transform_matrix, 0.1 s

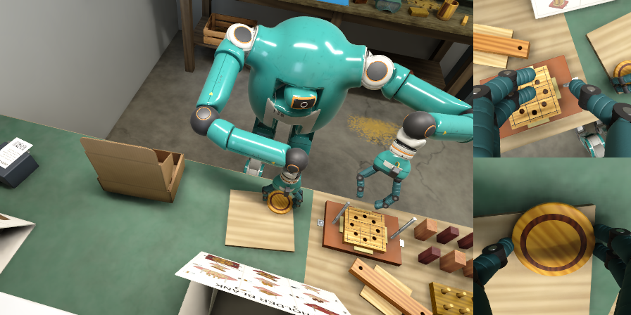R 441 28 30, 1 -1 -100, -11 99 -1, 85, tips 0 -51 146, 12 51 147, -12 52 147. L 480 259 223, 48 -18 -86, -35 -94 0, 36, tips 0 27 145, 12 -26 146, -12 -26 146. Base. Camera 1000 -60 962, -60 -9 -80, -24 97 7
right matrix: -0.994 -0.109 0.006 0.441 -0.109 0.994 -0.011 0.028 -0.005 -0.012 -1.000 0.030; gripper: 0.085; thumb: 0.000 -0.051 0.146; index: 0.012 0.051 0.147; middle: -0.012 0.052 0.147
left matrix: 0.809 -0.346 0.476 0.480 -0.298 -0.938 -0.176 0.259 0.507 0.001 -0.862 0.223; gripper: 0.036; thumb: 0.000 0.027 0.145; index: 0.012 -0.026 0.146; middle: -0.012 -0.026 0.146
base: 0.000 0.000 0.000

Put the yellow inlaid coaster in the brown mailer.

right matrix: -0.994 -0.109 0.006 0.441 -0.109 0.994 -0.010 0.028 -0.005 -0.010 -1.000 0.039; gripper: 0.070; thumb: 0.000 -0.042 0.146; index: 0.012 0.045 0.147; middle: -0.012 0.045 0.147
left matrix: 0.808 -0.346 0.476 0.479 -0.298 -0.938 -0.176 0.259 0.508 0.000 -0.862 0.224; middle: -0.012 -0.025 0.146
